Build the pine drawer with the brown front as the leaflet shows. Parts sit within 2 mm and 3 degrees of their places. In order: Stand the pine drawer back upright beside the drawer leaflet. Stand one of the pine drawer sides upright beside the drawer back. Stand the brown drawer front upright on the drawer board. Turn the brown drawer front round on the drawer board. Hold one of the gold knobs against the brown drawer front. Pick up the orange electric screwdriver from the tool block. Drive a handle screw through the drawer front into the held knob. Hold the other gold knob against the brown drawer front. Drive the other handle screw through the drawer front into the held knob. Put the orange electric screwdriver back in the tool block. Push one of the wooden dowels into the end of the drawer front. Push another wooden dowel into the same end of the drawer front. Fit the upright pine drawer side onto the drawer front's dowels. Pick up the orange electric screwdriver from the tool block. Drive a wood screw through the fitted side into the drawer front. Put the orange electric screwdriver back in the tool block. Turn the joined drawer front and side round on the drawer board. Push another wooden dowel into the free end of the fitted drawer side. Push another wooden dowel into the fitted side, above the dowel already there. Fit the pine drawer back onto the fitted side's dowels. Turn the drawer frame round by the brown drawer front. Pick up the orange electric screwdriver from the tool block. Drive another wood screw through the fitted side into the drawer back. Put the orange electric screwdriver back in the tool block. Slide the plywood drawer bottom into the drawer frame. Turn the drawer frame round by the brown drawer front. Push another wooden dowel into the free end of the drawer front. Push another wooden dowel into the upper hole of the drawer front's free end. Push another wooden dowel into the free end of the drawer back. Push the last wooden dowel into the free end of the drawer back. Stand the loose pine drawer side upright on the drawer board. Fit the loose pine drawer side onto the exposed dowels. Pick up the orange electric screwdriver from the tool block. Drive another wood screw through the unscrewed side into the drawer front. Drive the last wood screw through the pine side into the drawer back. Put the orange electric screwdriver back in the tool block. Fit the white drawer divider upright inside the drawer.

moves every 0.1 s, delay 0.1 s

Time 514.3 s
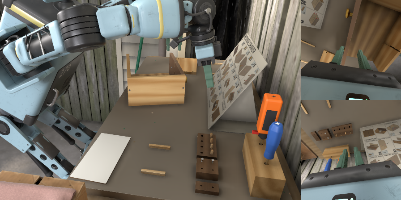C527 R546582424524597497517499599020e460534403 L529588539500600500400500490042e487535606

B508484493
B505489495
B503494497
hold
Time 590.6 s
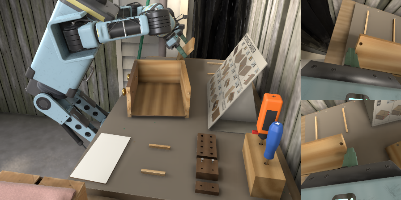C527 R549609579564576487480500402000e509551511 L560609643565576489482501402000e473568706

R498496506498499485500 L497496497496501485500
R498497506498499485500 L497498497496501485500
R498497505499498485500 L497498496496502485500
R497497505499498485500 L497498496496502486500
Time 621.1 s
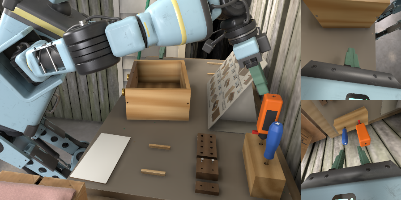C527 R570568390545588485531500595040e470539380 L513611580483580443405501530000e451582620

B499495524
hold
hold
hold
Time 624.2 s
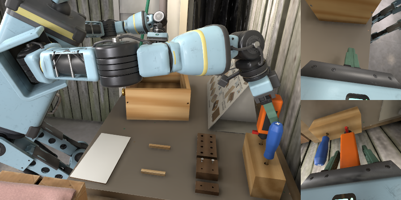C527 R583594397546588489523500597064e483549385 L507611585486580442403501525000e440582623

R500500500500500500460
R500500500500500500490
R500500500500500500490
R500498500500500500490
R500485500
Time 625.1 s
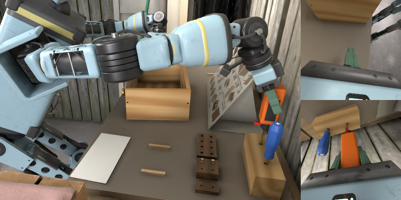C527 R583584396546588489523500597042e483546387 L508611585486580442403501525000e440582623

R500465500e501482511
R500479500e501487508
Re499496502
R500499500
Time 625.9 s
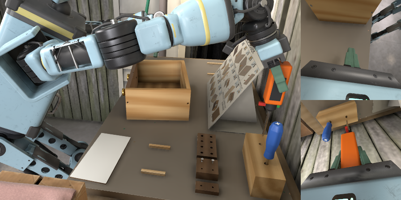C527 R583570396546588489523500597042e484540391 L507611585486580442403501525000e440582623

R482481502502498504500 L478500474499494500500
R471514500503497505500 L477500473499494501500
R463533495503497504500 L478499471500495501500
R457534495502497503500 L479499471500495501500
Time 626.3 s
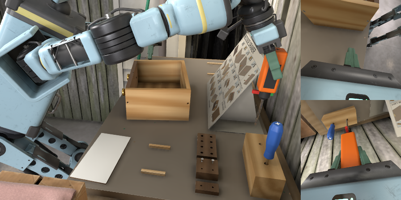C527 R577564397543590493520498598042e481538388 L499611575491580441401501517000e432585627

R451526495501498501500 L478500473499495500500
R448518494499499498500 L478500474499494500500
R446511492498501496500e458528462 L478500473499494501500
R448508491497502495500 L479499475499495501500
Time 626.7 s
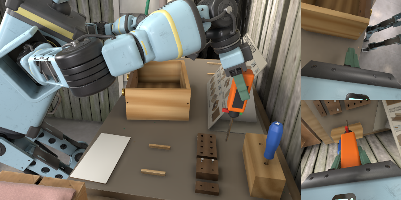C527 R557576395542590494517498598042e466547369 L490611563495580440400501509000e426586630

R462514493497501496500 L487500484
R479519496
R491516499 L501500500500500500500
R497506500500500500500 L501500501
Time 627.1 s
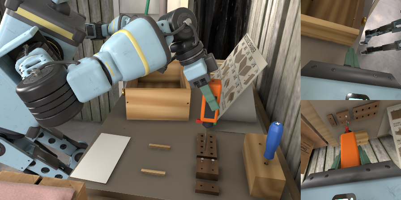C527 R541581392547588491519500598042e453557359 L484611556498580439400500504000e424587631

hold
hold
hold
R500502500 L500507494
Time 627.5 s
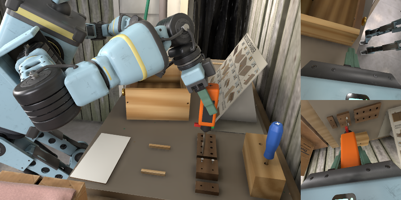C527 R540583392547588491519501598042e452557359 L484611556498580439400500504000e424587631

R500504501 L500514488500501500500
R500505501 L500515485e505506496
R500503500 L500512486500501499500e506503496
L500507490
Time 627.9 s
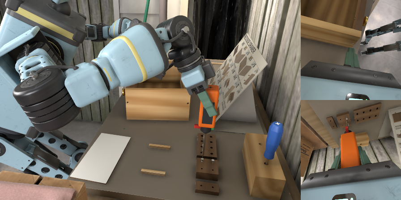C527 R540585392547588491519500598042e451558359 L484615552497580439400500505000e426589630

R500500500 L500503493
hold
L500500499
hold
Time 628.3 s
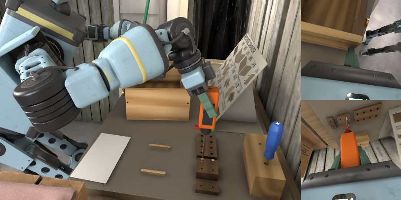C527 R540585392547588491519500598042e451558359 L484617549497580440400501506000e427589629

R499499500
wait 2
R500500500
R499502500
R499503500
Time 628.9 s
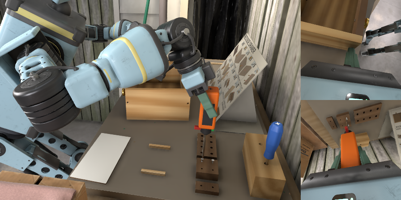C527 R540586392547588491519500598042e451558358 L484617549497580440400501506000e427589629

R499502500
R500503501
R500504500
R500504500
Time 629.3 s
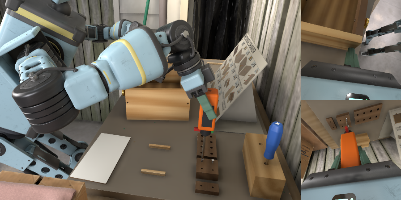C527 R540587392548587491519500598042e451559358 L484617549497580440400501506000e427589629

R500505500
R500505500501501501500
hold
R500505499500500501500
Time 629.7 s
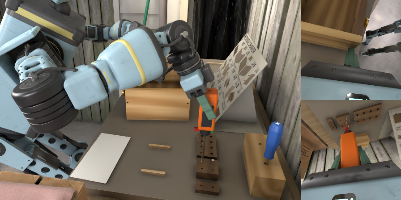C527 R540587392548587491519500598042e451559358 L484617549497580439400501506000e427589629

hold
L500500499
hold
hold
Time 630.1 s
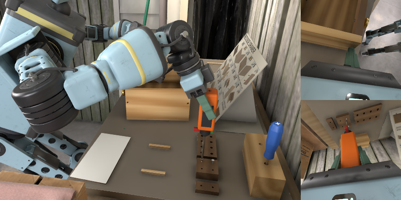C527 R540587392548587491519500598042e451559358 L484617549497580440400501506000e427589629

hold
hold
hold
hold
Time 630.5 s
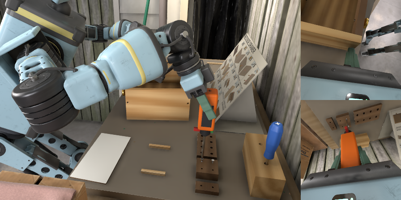C527 R540587392548587491519500598042e451559358 L484617549497580440400501506000e427589629

hold
hold
hold
R501502499
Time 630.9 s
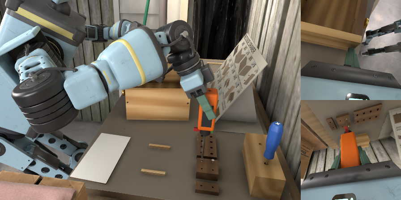C527 R540587392548587491519500598042e451559358 L484617549497580440400501506000e427589629

R501498499
R501494499
R500489500
R499487500
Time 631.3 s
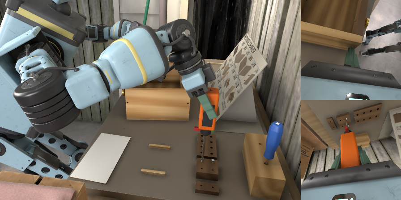C527 R540586392547588491519500598042e451558358 L484617549497580440400501506000e427589629

R499487500
R500488500
R500488500
R500484500
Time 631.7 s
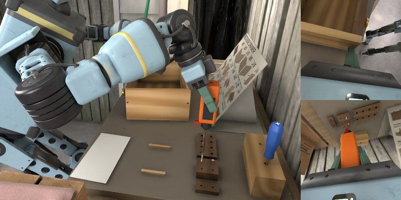C527 R540581392547588491519500598042e452557359 L484617549497580440400501506000e427589629

R500481500
R499487500
hold
R500499500
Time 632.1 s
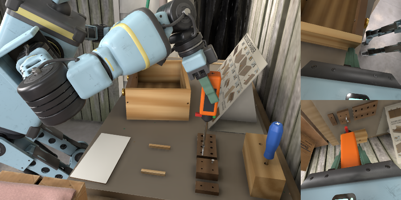C527 R540575392547588491519500598042e454555360 L484617549497580440400501506000e427589629

hold
R502496501
R512480503
R522465506501500501500
R524469509505501504500 L500500499500500500500
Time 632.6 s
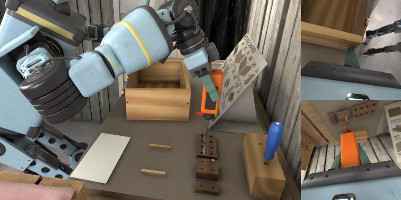C527 R542572392547588491519500598042e456554361 L484617549497580440400501506000e427589629

R517487509510502508500
R501516507513502511500e507499505
R486540505515503512500e492510492
R476550503516504513500
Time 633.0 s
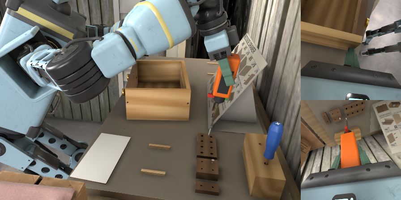C527 R549567396537593502522490597042e465548368 L484617549497580440400501506000e427589629

R472548503517504514500
R468539504517505515500
R465529504517507516500
R462517504516508516500
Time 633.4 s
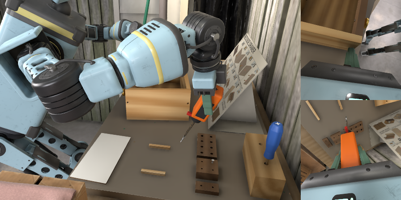C527 R538587398519595523532472590042e458556362 L484617549497580440400501506000e427589629

R460508504516509516500
R460503504515510515500
R461500503515511515500
R461499503515512516500
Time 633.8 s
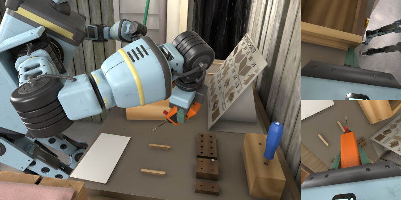C527 R521592400502590544551461577042e448561357 L484617549497580440400501506000e427589629

R461499503514513516500
R462499503513514515500
R463500503512514515500
R465504502512514516500e466514494 Le500500500
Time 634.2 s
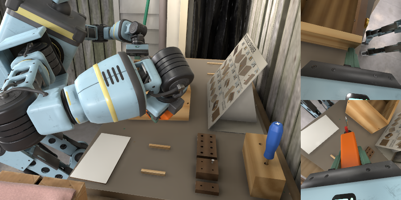C527 R505592401494578562573461556042e435565353 L484617549497580440400501506000e427589629

R467510502512515516500e464516496
R470518501511516515500
R471525501510516515500
R472531500510516515500
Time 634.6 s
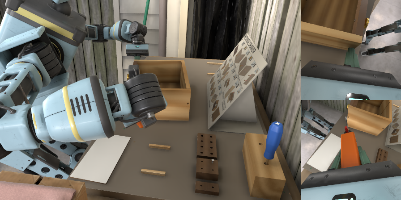C527 R491596403493565576591472532042e420571351 L484617549497580440400501506000e427589629

R474536500509516515500e463507503
R476539499508516515500e467509505
R478538501508515514500
R485526511506511509500
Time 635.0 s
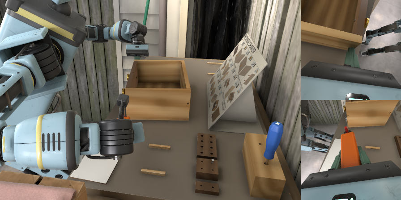C527 R480611403500553585599491505042e404575352 L484617549497580440400501506000e427589629

R492514518
R498503514501501501500
hold
hold
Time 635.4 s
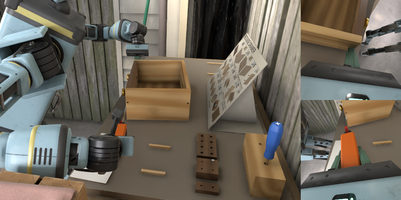C527 R476619408504549587600500495042e399575353 L484617549497580440400501506000e427589629

R500499499500500500500
hold
R500499500
hold
R500498504501501500500
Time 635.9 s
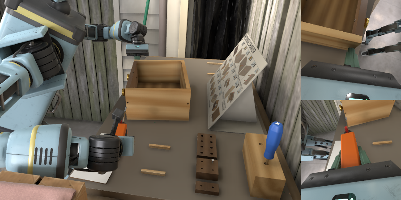C527 R476619408504549587600500495042e399575353 L484617549497580440400501506000e427589629

R501497507502501500500
R501497508502501500500
R501497508502501500500
R500498506
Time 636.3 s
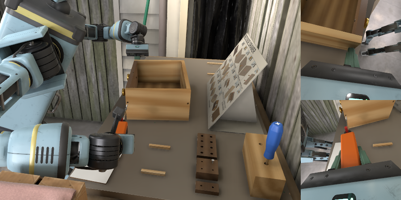C527 R476618411505547588600500494042e399575353 L484617549497580440400501506000e427589629

R500499504
hold
R500500501
hold
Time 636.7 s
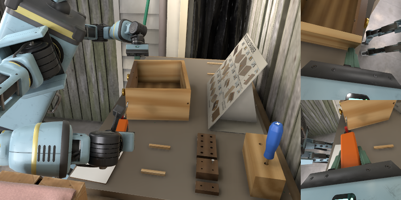C527 R476618413506546588600501493042e399575353 L484617549497580440400501506000e427589629

hold
R499499500
R499499501
R499500502
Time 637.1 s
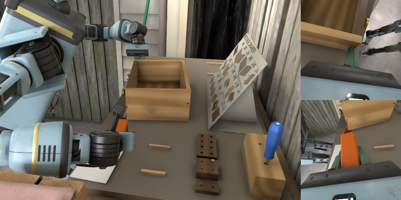C527 R476618413506547588600500493042e399575353 L484617549497580440400501506000e427589629

hold
R500501502
R500501503
hold
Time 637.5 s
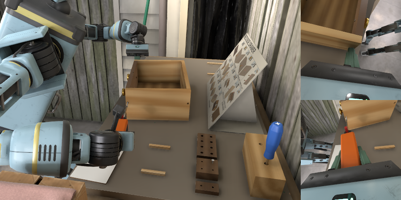C527 R476618414506547588600500493042e399575353 L484617549497580440400501506000e427589629

R499500502
R500499503
R500499504
hold
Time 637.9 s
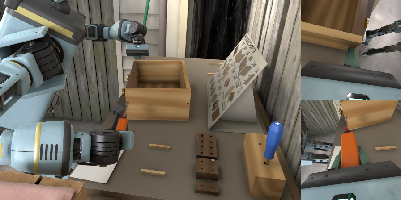C527 R476619415506547588600501493042e400575353 L484617549497580440400501506000e427589629

hold
R500499500
hold
hold
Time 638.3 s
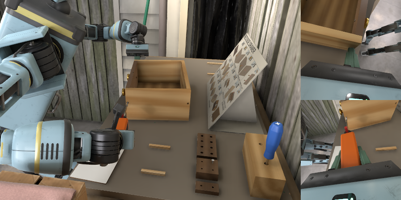C527 R476619416506547588600501493042e400574353 L484617549497580440400501506000e427589629

R500499502e498503500
R500499504e499503500
R500499506501500499500e500501500 L499500498
R500498508501499499500e504501500 L500499497499500500500
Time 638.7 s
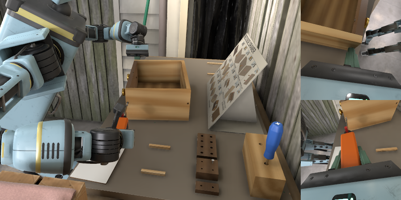C527 R476618417506547588600500493042e400575353 L484617548497580440400501505000e427590629

R500499507501499500500 L499501495
R500499506 L499501493498501500500
R499499507 L498500492
R499498508 L498500490
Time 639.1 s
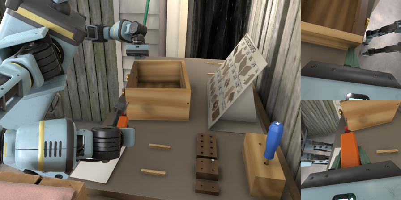C527 R476618419506547588600500493042e401575353 L484617548497580440400501505000e427589629

R499498509
R499499509 L498500490
hold
R499499509
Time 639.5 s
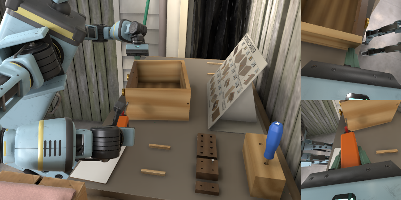C527 R476618419506547588600500493042e400575353 L484617548498580440400501505000e427589629

hold
R499498509
R499498509
R499499509
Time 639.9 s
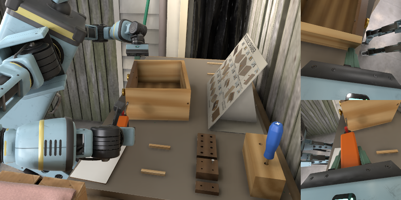C527 R476618419506547588600499493042e401575353 L484617548498580440400501505000e427589629

R499499509
hold
R499498509
hold
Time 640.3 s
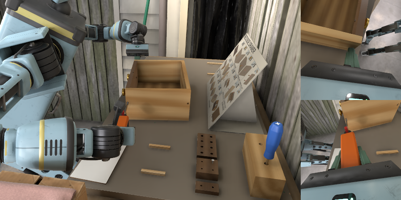C527 R477618419506547588600499493042e401575353 L484617548498580440400501505000e427589629

hold
R499499509503499501500
hold
R499498509
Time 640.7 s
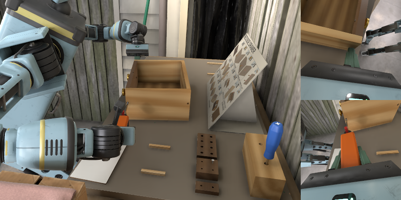C527 R477619420506547588600500493042e401575353 L484617548498580440400501505000e427589629

hold
R498498509
hold
R499498509
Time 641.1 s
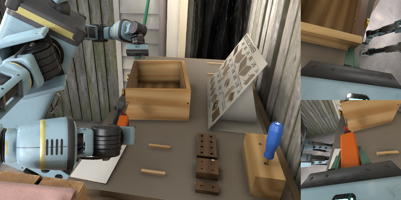C527 R477618420507547588600499493042e401575353 L484617548498580440400501505000e427589629

R499498509
hold
hold
R498498509
